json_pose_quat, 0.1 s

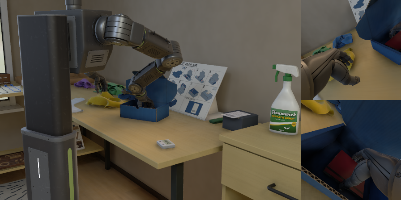R 517 1 17, 0 0 -100, 99 13 0, 75, tips 12 -5 105, 18 83 106, 3 83 105, -10 83 102, -24 89 85. L 460 244 126, 0 -18 -98, -100 -1 0, 45, tips 13 -11 105, 18 -68 105, 3 -68 106, -10 -69 102, -23 -70 92. Base. Camera -928 -1033 478, 81 55 -21, 56 -83 0
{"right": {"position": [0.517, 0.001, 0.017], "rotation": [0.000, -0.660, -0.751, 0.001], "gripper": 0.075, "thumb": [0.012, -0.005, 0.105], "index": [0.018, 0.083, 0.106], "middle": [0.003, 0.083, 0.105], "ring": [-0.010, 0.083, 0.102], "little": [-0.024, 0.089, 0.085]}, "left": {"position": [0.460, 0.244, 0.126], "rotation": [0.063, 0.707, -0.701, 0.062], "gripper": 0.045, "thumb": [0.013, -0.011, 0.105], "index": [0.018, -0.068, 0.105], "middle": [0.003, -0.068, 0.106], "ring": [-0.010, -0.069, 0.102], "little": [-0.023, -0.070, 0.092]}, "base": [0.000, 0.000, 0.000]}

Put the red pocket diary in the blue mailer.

{"right": {"rotation": [0.000, -0.660, -0.751, 0.000], "thumb": [0.012, -0.006, 0.105], "index": [0.018, 0.084, 0.106], "middle": [0.003, 0.084, 0.105], "ring": [-0.010, 0.084, 0.102], "little": [-0.024, 0.090, 0.084]}, "left": {"rotation": [0.062, 0.708, -0.701, 0.061], "gripper": 0.044, "index": [0.019, -0.068, 0.105], "little": [-0.023, -0.071, 0.092]}}
